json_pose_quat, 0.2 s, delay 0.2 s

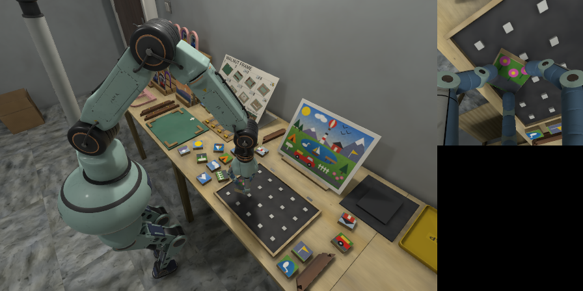R 376 -293 98, 1 0 -100, 59 -81 1, 43, tips 0 -26 145, 28 14 146, -28 14 146. Base. Camera 33 -706 805, 37 63 -69, 85 -53 -4
{"arm": {"position": [0.376, -0.293, 0.098], "rotation": [0.003, 0.951, 0.310, 0.002], "gripper": 0.043, "thumb": [0.000, -0.026, 0.145], "index": [0.028, 0.014, 0.146], "middle": [-0.028, 0.014, 0.146]}, "base": [0.000, 0.000, 0.000]}

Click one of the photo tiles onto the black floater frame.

{"arm": {"gripper": 0.028, "thumb": [0.000, -0.023, 0.143], "index": [0.017, 0.009, 0.142], "middle": [-0.017, 0.009, 0.143]}, "base": [0.056, -0.055, -0.001]}
